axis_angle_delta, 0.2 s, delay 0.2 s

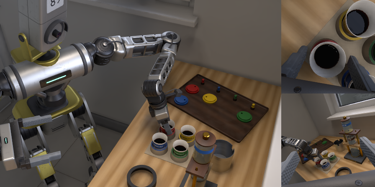R 434 -141 389, 23 97 -7, 96 -24 -14, 110. L 333 345 61, 17 28 -95, 86 -51 0, 74. Base. Camera 1036 -279 1025, -62 43 -65, 57 82 0

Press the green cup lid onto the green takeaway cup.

left position: 0.4 1.1 2.9; rotation: -0.08 0.08 -0.99 0.5
base: 0.0 0.0 0.0
